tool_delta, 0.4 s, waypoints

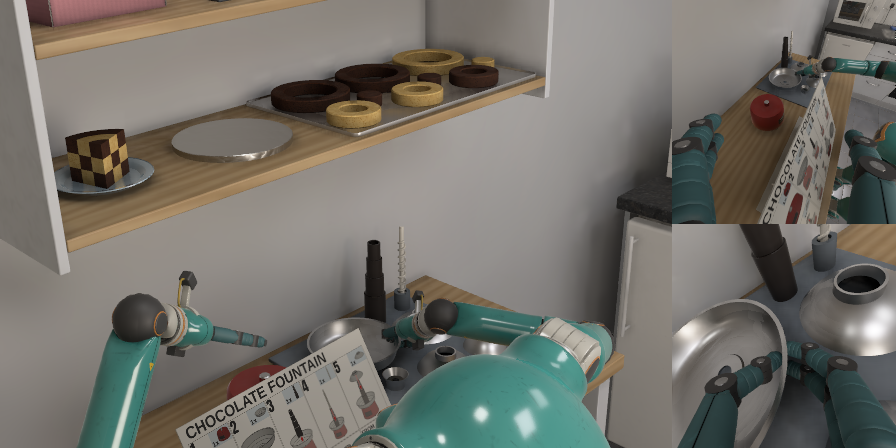R 97 1100 1868, -36 62 69, 93 26 25, 0, tips 0 -9 145, 12 7 146, -12 6 146. L -219 749 1305, 30 56 77, 93 0 -36, 126, tips 0 75 145, 12 -74 147, -12 -74 147. Base. Camera 2002, -1 40 92, 100 4 0

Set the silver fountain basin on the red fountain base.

R502499498506499503501t500531479i500475485m500476485 L500500500
